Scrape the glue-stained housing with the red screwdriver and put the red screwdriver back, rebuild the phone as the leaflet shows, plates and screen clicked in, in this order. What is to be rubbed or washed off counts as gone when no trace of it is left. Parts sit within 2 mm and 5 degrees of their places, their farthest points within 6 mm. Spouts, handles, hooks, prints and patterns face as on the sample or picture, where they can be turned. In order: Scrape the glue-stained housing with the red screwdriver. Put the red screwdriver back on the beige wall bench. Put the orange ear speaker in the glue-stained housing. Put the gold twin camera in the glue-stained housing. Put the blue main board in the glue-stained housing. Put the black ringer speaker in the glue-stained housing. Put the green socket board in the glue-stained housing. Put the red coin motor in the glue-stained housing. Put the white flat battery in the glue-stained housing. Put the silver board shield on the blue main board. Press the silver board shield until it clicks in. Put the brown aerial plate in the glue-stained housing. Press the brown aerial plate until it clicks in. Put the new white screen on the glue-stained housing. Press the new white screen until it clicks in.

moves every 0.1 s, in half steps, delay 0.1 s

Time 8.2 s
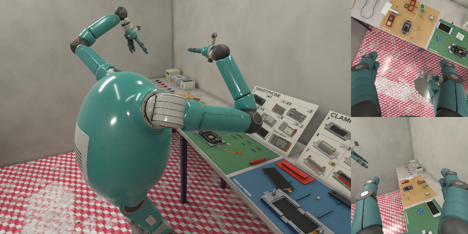C524 R539530521484506599598511515126t500425646i512574647m488574647e571585423 L442536588531590530571499429126t500575645i512426647m488426647e371525540

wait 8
R506508495497500495500t500505500i500495500m500495500
R512518487495498489500t500512500i500488500m500488500
R523536475487498479500t500511500i500489500m500489500
R536550464482496469500t500510499i500490499m500490499
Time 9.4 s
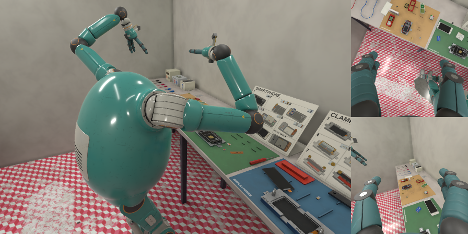C524 R541534519484512598599504515111t500435646i512563647m488563647e573584419 L442536588531590530571499429126t500575645i512426647m488426647e371525540

R545562455478492462500t500507499i500490499m500490499
R548572449474490457500t500506500i500489500m500489500
R550576448473488455500t500506500i500488500m500488500
R550574448474484457500t500507500i500487497m500487497
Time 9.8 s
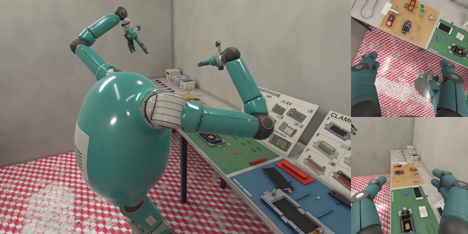C524 R550547509485531594596480522093t500443646i512552647m488552647e576582403 L443536588531590530571499429126t500575645i512426647m488426647e371525540

R551576450472482458500t500508500i500488493m500488493
R551576450472480458500t500508500i500487486m500487486
R551574450473476460500t500508498i500488487m500488487
R550576448473474460500t500509494i500490491m500490491
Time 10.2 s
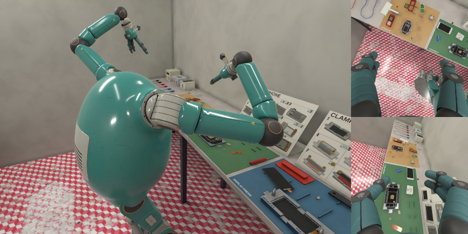C524 R561564498486554583581458541066t500452645i512534636m488534636e576580391 L442536588531590530571499429126t500575645i512426647m488426647e371525540

R548576449472474462500t500509491i500490497m500490497
R549576451471472465500t500511487i500494499m500494499
R551576450471470465500t500511489i500495500m500495500
R551576450472468467500t500509493i500496500m500496500
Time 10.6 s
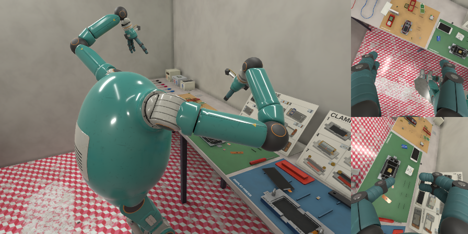C524 R572581487489573567558450565042t500466634i512524631m488524631e575579384 L442536588531590530571499429126t500575645i512426647m488426647e371525540

R551576450471466470500t500507498
R551576450470464472500t500505500
R549576451470462475500t500506500
R550576452470462475500
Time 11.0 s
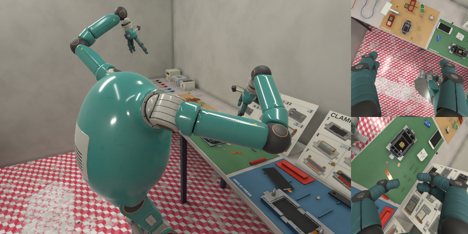C524 R583598475491588547528456586030t500474630i512521631m488521631e575579381 L442536588531590530571499429126t500575645i512426647m488426647e371525540

R550578452470462477500
R549578451470460481500t500501500
R549578451470460484500
R548578453470460486500
